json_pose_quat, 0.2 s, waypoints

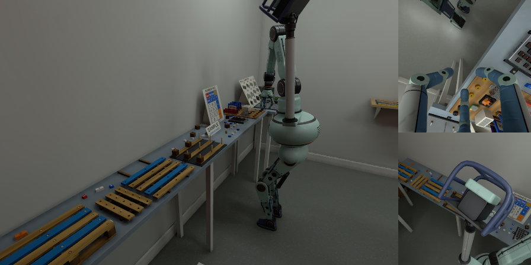R 187 -228 916, 2 -1 -100, 100 0 2, 49, tips 0 -32 147, 28 16 147, -28 16 147. Base. Camera -328 1642 1433, 49 -79 -37, -85 -53 -2
{"arm": {"position": [0.187, -0.228, 0.916], "rotation": [0.010, 0.706, 0.708, 0.006], "gripper": 0.049, "thumb": [0.000, -0.032, 0.147], "index": [0.028, 0.016, 0.147], "middle": [-0.028, 0.016, 0.147]}, "base": [0.000, 0.000, 0.000]}

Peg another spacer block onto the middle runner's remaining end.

{"arm": {"position": [0.208, -0.225, 0.916], "rotation": [0.015, 0.663, 0.749, 0.009], "thumb": [0.000, -0.033, 0.147], "middle": [-0.029, 0.016, 0.147]}, "base": [0.000, 0.001, -0.001]}
